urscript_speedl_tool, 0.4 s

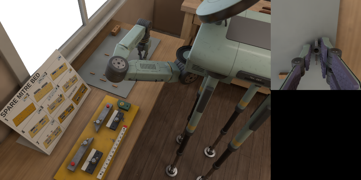R 52 977 1017, 0 100 0, 91 0 -42, 16. Base. Camera 1007, 1 79 61, 100 -1 0

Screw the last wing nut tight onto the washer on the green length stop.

speedl(in_tool([-0.001, 0.000, -0.039, 0.00, 0.00, 0.00]), a=5)
rq_move(254)
set_base([0.000, 0.000, 0.000])
